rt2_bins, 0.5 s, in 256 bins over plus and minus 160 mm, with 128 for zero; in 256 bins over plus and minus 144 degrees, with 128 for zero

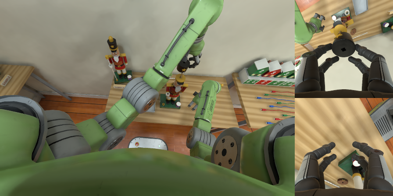R 436 -325 110, 0 0 -100, -76 65 0, 43, tips 18 -29 147, 18 30 147, -18 29 147, -18 -29 147. L 508 -150 480, 22 -9 -97, 39 92 0, 51, tips 18 32 147, 18 -35 147, -18 -20 144, -18 20 144. Base. Camera 94 3 891, 43 4 -90, 8 -100 0

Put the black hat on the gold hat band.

0 128 128 128 128 128 128 169 128 128 128 128 128 128 128 128 128 128 128 128 125 116 120 128 128 124 181 128 130 128 128 124 129 128 124 128 128 132 128 128 128 128
